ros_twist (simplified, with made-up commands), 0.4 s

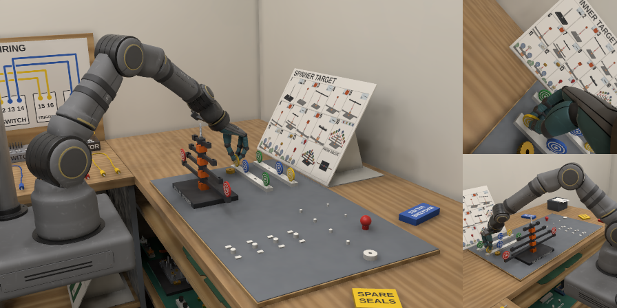R 564 242 51, 0 0 -100, 100 0 0, 0, tips 13 32 104, 20 44 105, 5 45 105. Base. Camera -5 -1045 487, 38 88 -29, 91 -41 -4

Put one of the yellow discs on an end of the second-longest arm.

twist: {linear: {x: -0.001, y: 0.000, z: 0.043}, angular: {x: 0.00, y: 0.00, z: 0.00}}
gripper: {position: 0.000}
thumb: {thumb_x: -0.001, thumb_y: 0.004, thumb_z: -0.001}
index: {index_x: -0.001, index_y: -0.003, index_z: -0.001}
middle: {middle_x: 0.000, middle_y: 0.000, middle_z: 0.000}
cmd_vel: {linear: {x: 0.000, y: 0.000}, angular: {z: 0.000}}
